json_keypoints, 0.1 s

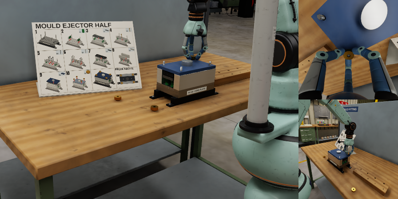R 451 -76 1046, -1 0 -100, 89 47 -1, 21, tips 0 -18 146, 17 9 146, -15 9 146. Base. Camera -540 973 1380, 72 -60 -35, -63 -78 4
{"arm": {"points": [452.5, -76.4, 1165.9, 433.2, -85.8, 1046.1, 469.2, -66.9, 1045.7], "thumb": [0.0, -18.2, 146.0], "index": [17.5, 9.1, 145.8], "middle": [-14.7, 8.9, 145.5]}, "base": [0.0, 0.0, 0.000]}

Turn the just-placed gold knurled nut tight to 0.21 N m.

{"arm": {"points": [452.5, -76.4, 1166.9, 438.3, -76.3, 1047.1, 464.5, -77.3, 1046.8], "thumb": [0.0, -0.5, 137.3], "index": [-5.1, -1.8, 132.9], "middle": [3.6, -2.4, 134.1]}}
